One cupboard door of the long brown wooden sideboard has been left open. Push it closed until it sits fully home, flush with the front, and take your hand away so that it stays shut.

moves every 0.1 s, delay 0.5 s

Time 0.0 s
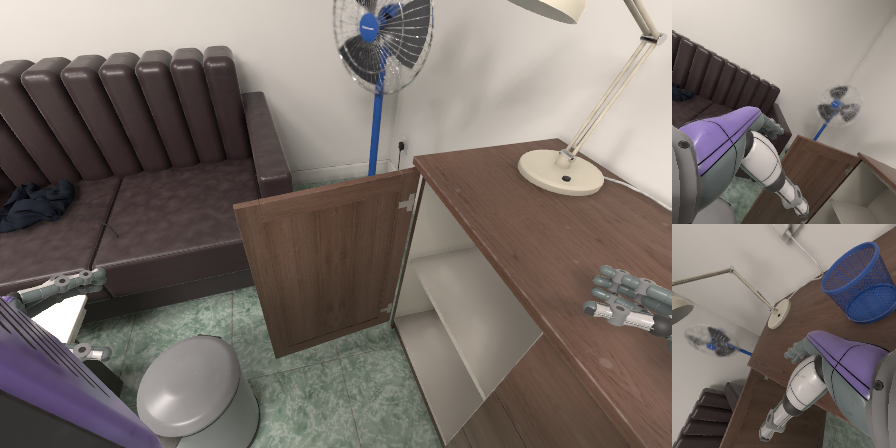C543 R580580306430516570570531564096t515488623i521606624m504606625r487607622e587589186 L422591307578540548546516412096t515512623i521394624m504394625r487393622e392539200

hold
L499503508501498503500
L497507521502496508500
L496512534503494513500
L497517543503493516500
L501520546501493516500
L505522548500493516500
L508524550498494516500
L511523549497496516500
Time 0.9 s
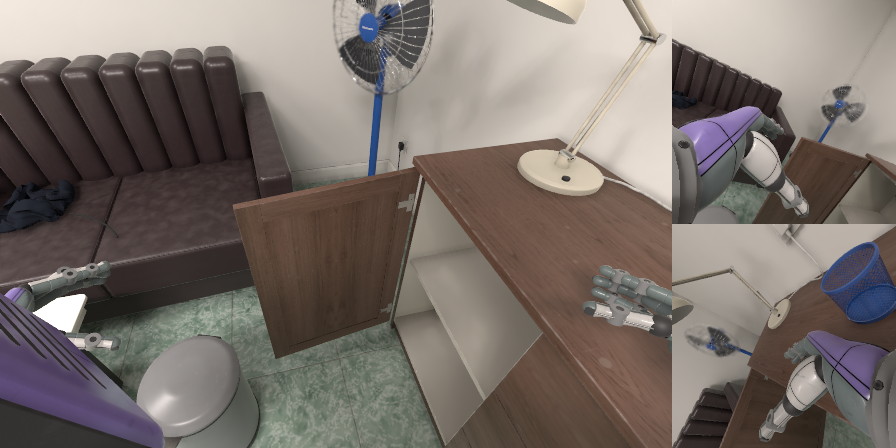C543 R580580306430516570570531564096t515488623i521606624m504606625r487607622e586589186 L421593313573545552547521415096t515512623i521394624m504394625r487393622e392544201

L515521550496499515500
L519519550495500514500e498522558
L523516550494502514500
L526512548494504514500
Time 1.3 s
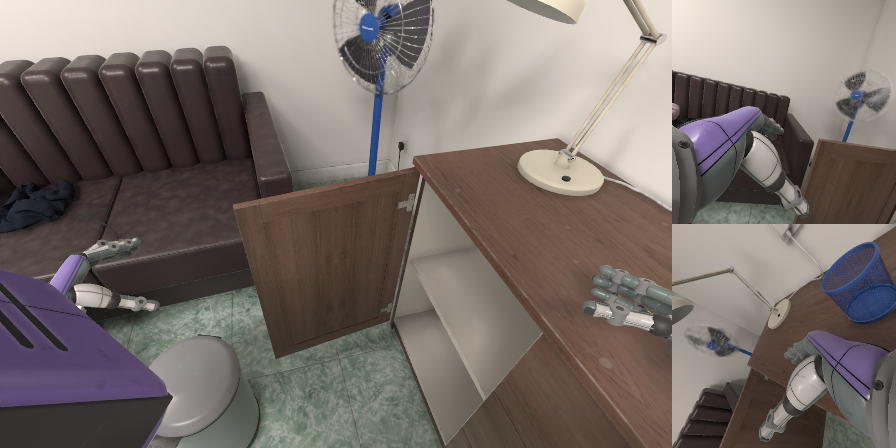C543 R580580306430516570570531564096t515488623i521606624m504606625r487607622e587589186 L421603333555559559549534420096t515512623i521394624m504394625r487393622e394566212

L529505547493506514500
L532499547493508514500
L533494543493511514500
L533490537494513514500
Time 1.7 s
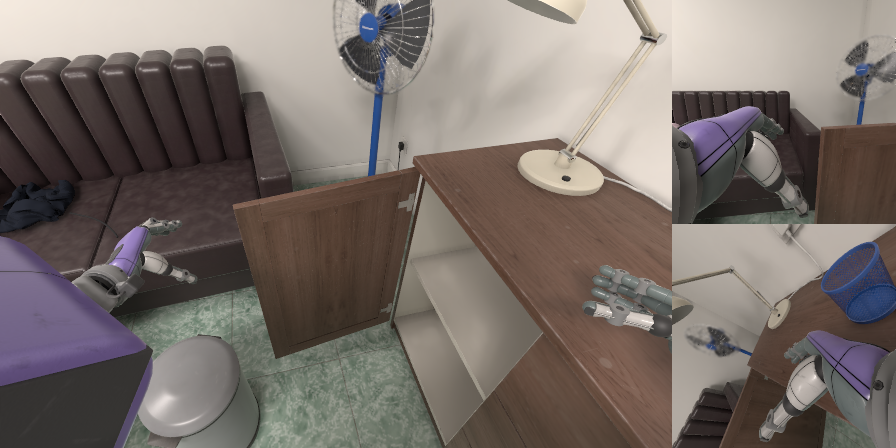C543 R579580306430516570570531564096t515488623i521606624m504606625r487607622e587589186 L428612355541573555542539418096t515512623i521394624m504394625r487393622e395580234

L530494527495512512500
L525504516496511510500
L518514505497508506500e508496517
L510520497e506506503
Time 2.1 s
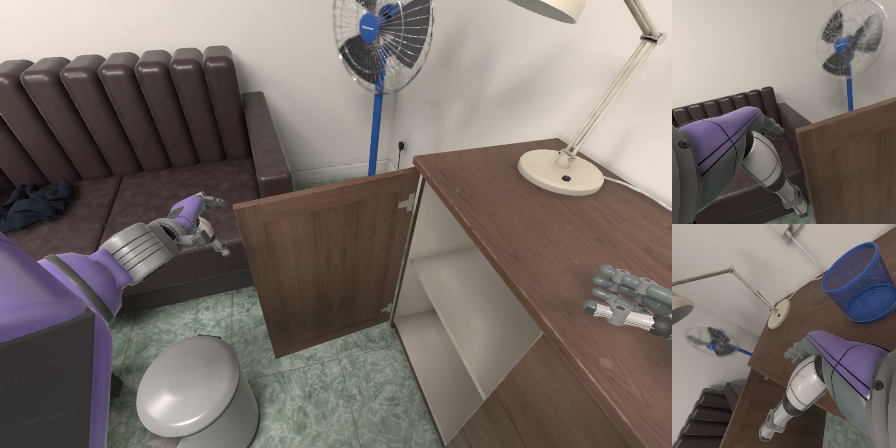C543 R580580306430516570570531564096t515488623i521606624m504606625r487607622e587589186 L441614375529585544525538411096t515512623i521394624m504394625r487393622e394579263

L504516495
hold
L501501499
hold
